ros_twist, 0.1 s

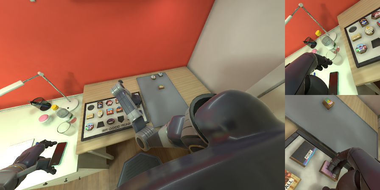R 472 -187 45, 5 12 -99, -24 -96 -12, 34, tips 15 21 124, 24 70 124, 6 70 124, -10 40 66, -21 39 59. L 327 274 187, 1 -1 -100, -100 0 -1, 96, tips 15 12 123, 21 -106 124, 4 -106 125, -13 -107 122, -28 -104 102. Base. Head -31 52. Camera 92 -36 674, 53 -31 -79, -51 -86 0

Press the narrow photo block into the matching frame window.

right_twist: {linear: {x: 0.004, y: -0.002, z: -0.002}, angular: {x: 0.00, y: 0.00, z: 0.00}}
right_gripper: {position: 0.039}
right_thumb: {thumb_x: 0.000, thumb_y: 0.000, thumb_z: 0.000}
right_index: {index_x: 0.000, index_y: 0.014, index_z: 0.004}
right_middle: {middle_x: 0.000, middle_y: 0.000, middle_z: 0.000}
right_ring: {ring_x: 0.000, ring_y: 0.000, ring_z: 0.000}
right_little: {little_x: 0.000, little_y: 0.000, little_z: 0.000}
left_twist: {linear: {x: 0.004, y: -0.002, z: -0.001}, angular: {x: 0.00, y: 0.00, z: 0.00}}
left_gripper: {position: 0.096}
left_thumb: {thumb_x: 0.000, thumb_y: 0.000, thumb_z: 0.000}
left_index: {index_x: 0.000, index_y: 0.000, index_z: 0.000}
left_middle: {middle_x: 0.000, middle_y: 0.000, middle_z: 0.000}
left_ring: {ring_x: 0.000, ring_y: 0.000, ring_z: 0.000}
left_little: {little_x: 0.000, little_y: 0.000, little_z: 0.000}
cmd_vel: {linear: {x: 0.000, y: 0.000}, angular: {z: 0.00}}
head: {pan: 0.00, tilt: 0.00}
